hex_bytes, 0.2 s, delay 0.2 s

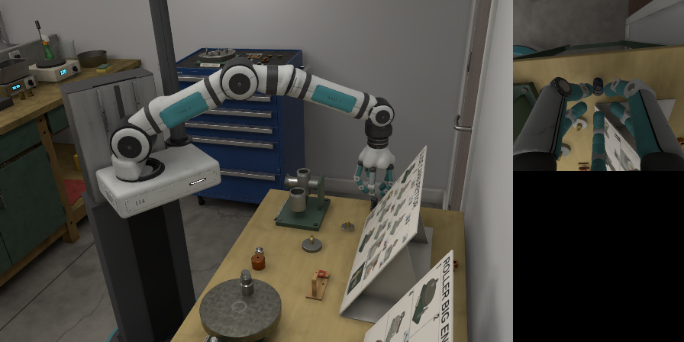R 314 751 1275, 0 100 0, 19 0 -98, 36, tips 0 -26 146, 25 -8 146, 15 21 147, -15 21 147, -25 -8 146. Base. Camera 831, -3 46 89, 100 7 0

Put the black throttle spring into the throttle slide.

7FE800884800800800C5E800800800800800800800800800800800800800800800800800800
